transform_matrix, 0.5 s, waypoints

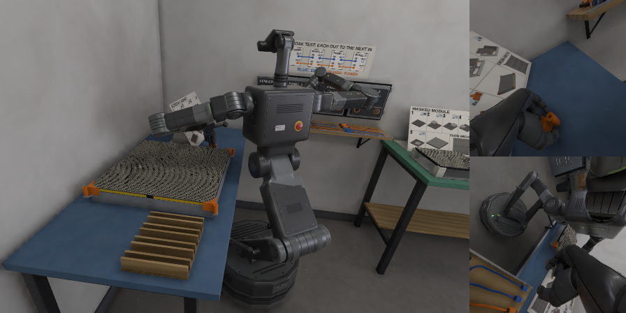R 287 -334 292, 58 35 -73, -71 65 -26, 21, tips 15 22 124, 15 72 125, 6 43 74, -10 40 66, -21 39 60. L 377 160 24, -2 -17 -98, -93 37 -4, 21, tips 15 -21 124, 15 -72 125, 7 -43 74, -10 -40 66, -21 -39 59. Base. Camera -919 685 651, 80 -41 -44, -43 -90 7
right matrix: -0.387 -0.714 0.584 0.287 -0.675 0.651 0.348 -0.334 -0.628 -0.260 -0.733 0.292; gripper: 0.021; thumb: 0.015 0.022 0.124; index: 0.015 0.072 0.125; middle: 0.006 0.043 0.074; ring: -0.010 0.040 0.066; little: -0.021 0.039 0.060
left matrix: -0.369 -0.929 -0.023 0.377 -0.914 0.368 -0.172 0.160 0.168 -0.042 -0.985 0.024; gripper: 0.021; thumb: 0.015 -0.021 0.124; index: 0.015 -0.072 0.125; middle: 0.007 -0.043 0.074; ring: -0.010 -0.040 0.066; little: -0.021 -0.039 0.059
base: 0.000 0.000 0.000

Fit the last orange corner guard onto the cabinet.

right matrix: -0.387 -0.714 0.583 0.287 -0.675 0.650 0.347 -0.334 -0.628 -0.260 -0.734 0.292; gripper: 0.022; middle: 0.006 0.043 0.075; ring: -0.010 0.040 0.065
left matrix: -0.286 -0.939 -0.189 0.375 -0.789 0.343 -0.510 0.159 0.544 0.003 -0.839 0.031; gripper: 0.022; thumb: 0.016 -0.022 0.124; middle: 0.006 -0.044 0.074; little: -0.021 -0.039 0.060
